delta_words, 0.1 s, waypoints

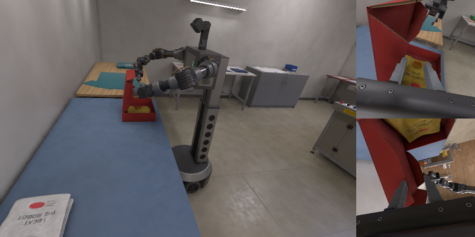R -314 469 1536, 8 36 -93, 100 0 9, 38. L -235 469 1245, -37 36 86, 92 0 39, 37. Base. Camera 714, 6 46 88, 99 -12 0

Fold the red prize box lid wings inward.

R right 15 down 10 away 5 tipaway 1 ccw 9 close 1 L right 15 down 10 tipnear 1 cw 9 tipright 1 close 1 B500500500
